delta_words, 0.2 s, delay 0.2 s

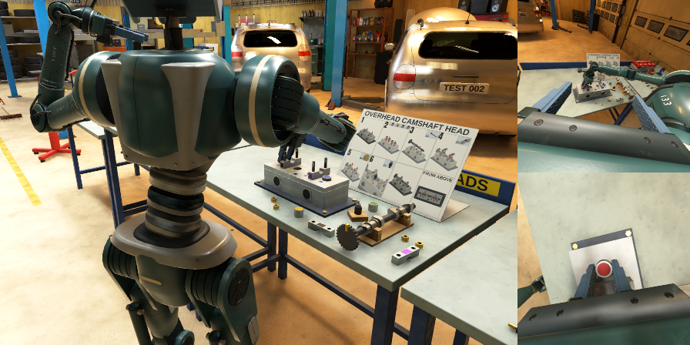R 91 450 1353, -21 94 27, 79 0 61, 28. L -330 23 1158, 94 31 16, 17 0 -99, 110. Base. Camera 554, 0 35 94, 100 1 0

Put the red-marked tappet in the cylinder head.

R down 4 close 10 L right 0
